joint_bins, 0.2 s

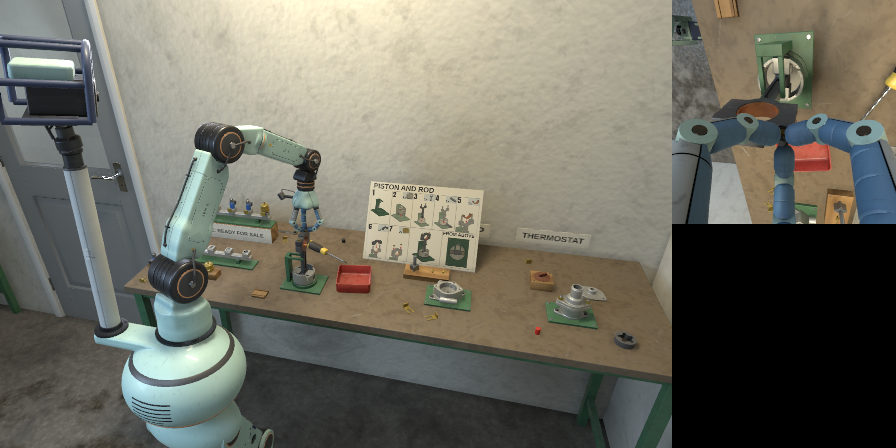R joints 25 22 93 0 68 9, 421 -205 203, -16 3 -99, 82 -55 -15, 9, tips 0 -12 132, 9 5 133, -13 8 133. Torso joints 296. Base. Camera -882 -703 996, 84 25 -49, 27 -96 -3

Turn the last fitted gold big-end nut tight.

128 128 128 128 128 128 0 128 133 126 127 127 125 132 126 126 128 128 128 128
